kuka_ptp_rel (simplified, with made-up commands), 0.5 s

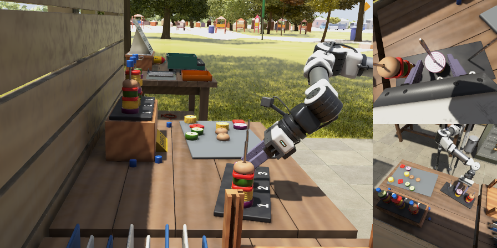R joints 37 99 -102 95 -127 79 96, 908 6 71, 61 -36 -71, -51 -86 0, 61. Torso joints 569. Base. Camera 1359 780 403, -34 -90 -26, -94 34 3

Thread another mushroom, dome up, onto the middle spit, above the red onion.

PTP_REL {A1 0.26, A2 0.44, A3 0.41, A4 2.04, A5 0.20, A6 1.29, A7 1.17}
